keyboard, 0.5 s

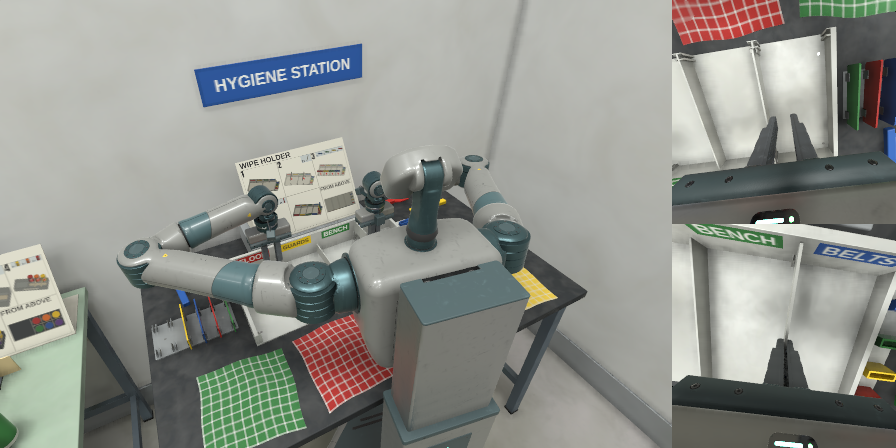R 103 911 1081, 0 100 0, 90 0 44, 3. L -229 849 911, 0 100 0, -89 0 -45, 24. Base. Camera 982, -2 60 80, 100 4 0

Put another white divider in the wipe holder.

R> f21 x3
